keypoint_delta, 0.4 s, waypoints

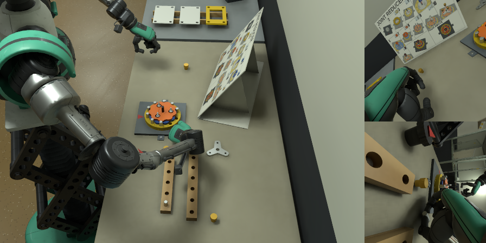R 14 1047 920, 34 79 50, -83 0 56, 1, tips 17 35 106, 19 58 107, 6 45 63, -10 42 56, -22 41 51. L -144 952 1316, 1 100 0, -100 1 4, 11, tips 17 -28 106, 17 -66 108, 6 -44 74, -10 -40 66, -21 -39 59. Base. Camera 1051, 0 72 70, 100 0 0

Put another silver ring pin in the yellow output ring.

R501480501493503500501503495t500501500i500498500m500499503r500500502l500500501 L500500500t501500500i500500500m500500499r500500500l500500500 B500500500
